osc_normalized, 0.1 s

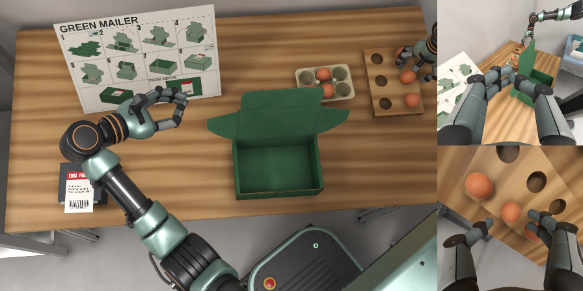R 392 -548 78, 0 0 -100, 98 20 0, 57, tips 0 -38 145, 12 37 146, -12 36 146. L 614 111 394, -5 -91 -41, -100 6 0, 0, tips 0 4 145, 12 -5 146, -12 -4 146. Base. Camera 264 276 1322, 23 -18 -96, -61 -79 0

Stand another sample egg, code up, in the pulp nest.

[0.000, 0.001, -0.058, 0.000, 0.000, 0.000, 0.09, 0.000, 0.000, 0.000, 0.000, 0.000, 0.000, 0.000, 0.000, 0.000, 0.000, 0.000, 0.000, 0.000, 0.000, 0.000, 1.00, 0.000, 0.000, 0.000, 0.000, 0.000, 0.000, 0.000, 0.000, 0.000, 0.000, 0.000, 0.000]
